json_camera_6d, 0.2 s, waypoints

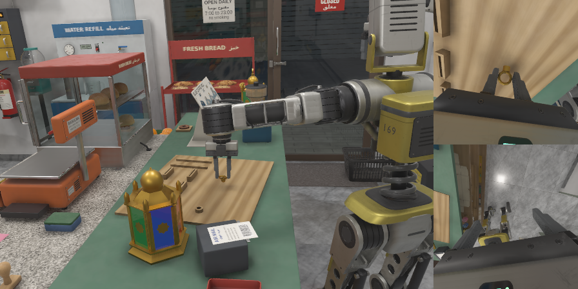R 621 -347 1409, 5 94 34, 96 -14 24, 110. L 22 108 1295, 3 98 20, 99 -1 -11, 31. Base. Camera 603, -5 -94 -34
{"right": {"position": [0.621, -0.347, 1.409], "rotation": [-0.273, -0.318, 0.908, 0.961, -0.137, 0.240], "gripper": 0.110}, "left": {"position": [0.022, 0.108, 1.295], "rotation": [0.108, -0.202, 0.973, 0.994, -0.012, -0.113], "gripper": 0.031}, "base": [0.000, 0.000, 0.000]}

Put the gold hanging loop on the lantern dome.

{"right": {"position": [0.621, -0.347, 1.409], "rotation": [-0.273, -0.317, 0.908, 0.961, -0.137, 0.240], "gripper": 0.110}, "left": {"position": [0.022, 0.106, 1.300], "rotation": [0.112, -0.021, 0.994, 0.994, -0.009, -0.112], "gripper": 0.018}, "base": [0.000, 0.000, 0.000]}
